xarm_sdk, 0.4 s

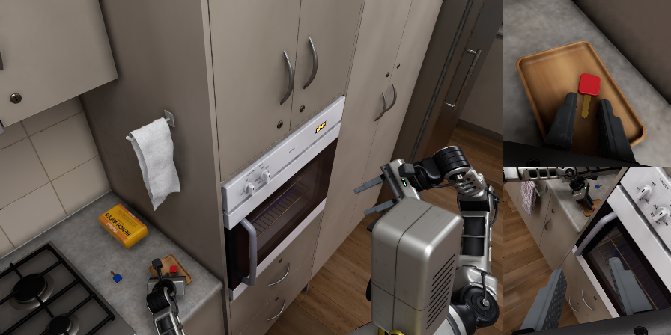R 324 -86 450, 36 67 -65, 86 2 51, 46. L 590 384 22, 72 -26 -64, -34 -94 0, 22. Camera -146 426 1135, 68 -30 -67, -40 -92 0
right.set_servo_cartesian([324.3, -85.9, 449.8, 141.9, -34.6, 115.6])
right.set_gripper_position(354)
left.set_servo_cartesian([589.9, 384.3, 22.3, 179.9, -50.0, -20.1])
left.set_gripper_position(169)

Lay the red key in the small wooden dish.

right.set_servo_cartesian([324.3, -86.0, 449.8, 141.8, -34.7, 115.5])
left.set_servo_cartesian([587.2, 385.5, 30.3, 179.9, -50.0, -20.0])
